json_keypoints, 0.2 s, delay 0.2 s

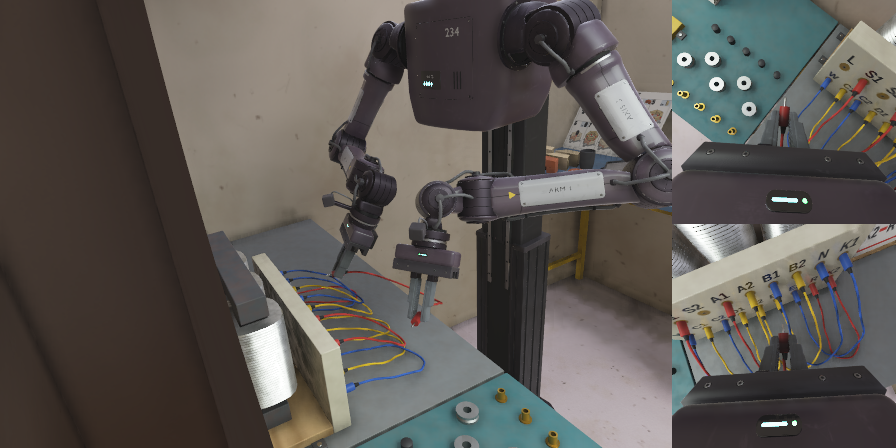R 427 -51 997, 45 -23 -86, -44 -90 1, 13. L 419 203 1003, 45 21 -87, 42 -91 0, 13. Base. Camera 874 733 1485, -46 -80 -38, -83 54 -12
{"right": {"points": [372.9, -23.9, 1101.0, 434.3, -35.9, 997.2, 419.7, -66.0, 997.4]}, "left": {"points": [364.8, 178.4, 1107.7, 425.6, 187.9, 1003.3, 411.6, 218.3, 1003.2]}, "base": [0.0, 0.0, 0.000]}

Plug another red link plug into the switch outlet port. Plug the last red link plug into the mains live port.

{"right": {"points": [419.3, 37.0, 1094.2, 479.8, 32.9, 990.1, 475.0, 13.0, 990.1]}, "left": {"points": [399.2, 216.8, 1106.8, 460.4, 218.9, 1003.2, 456.3, 238.9, 1003.2]}, "base": [0.0, -0.1, 0.000]}
